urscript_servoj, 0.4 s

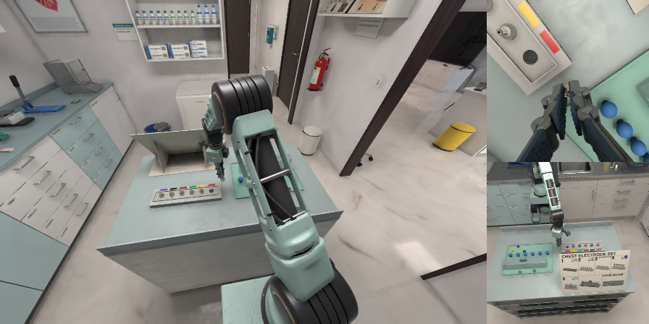R joints -18 43 -3 87 1 51 -52, 573 146 972, 1 -3 -100, 92 -38 2, 7. Torso joints 431. Base. Camera 2 122 1573, 72 -11 -68, -16 -99 0
servoj([-0.3143, 0.7452, -0.0564, 1.5120, 0.0128, 0.8829, -0.9137])
rq_move(243)
set_torso([0.431])
set_base([0.000, 0.000, 0.0000])

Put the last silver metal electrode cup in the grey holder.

servoj([-0.4184, 0.7823, -0.0389, 1.5197, 0.0211, 0.8561, -0.9068])
rq_move(255)
set_torso([0.430])
